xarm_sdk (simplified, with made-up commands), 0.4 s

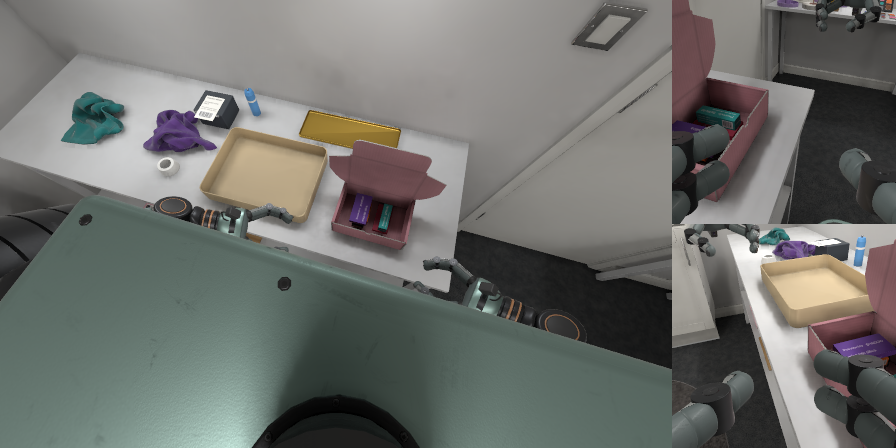R 280 -146 229, 24 91 -35, 97 -26 0, 35, tips 0 -26 146, 12 25 147, -12 25 147. L 282 199 228, 25 -91 -34, -96 -26 1, 64, tips 0 41 145, 12 -39 146, -12 -40 147. Base. Head 17 68. Camera 125 17 803, 35 11 -93, 29 -96 0
right.set_servo_cartesian([280.4, -146.4, 228.6, -179.6, -69.6, 74.6])
right.set_gripper_position(233)
right.move_thumb(0.0, -26.4, 145.6)
right.move_index(11.5, 25.3, 147.0)
right.move_middle(-11.5, 25.3, 147.0)
left.set_servo_cartesian([281.7, 199.4, 228.3, 178.9, -69.8, -73.7])
left.set_gripper_position(429)
left.move_thumb(0.0, 41.1, 145.3)
left.move_index(11.5, -39.4, 146.3)
left.move_middle(-11.5, -39.8, 146.6)
base.move(0.0, 0.0, 0.0)
head.move(17.1, 67.6)

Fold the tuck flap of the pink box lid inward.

right.set_servo_cartesian([280.1, -146.6, 241.7, -179.9, -69.6, 74.8])
right.move_thumb(0.0, -26.7, 145.7)
right.move_index(11.5, 25.4, 147.1)
right.move_middle(-11.5, 25.4, 147.1)
left.set_servo_cartesian([281.5, 200.2, 242.3, 179.1, -69.9, -73.9])
left.set_gripper_position(433)
left.move_thumb(0.0, 41.4, 145.3)
left.move_index(11.5, -40.5, 146.3)
left.move_middle(-11.5, -40.1, 146.6)
base.move(-0.2, -0.1, 0.0)
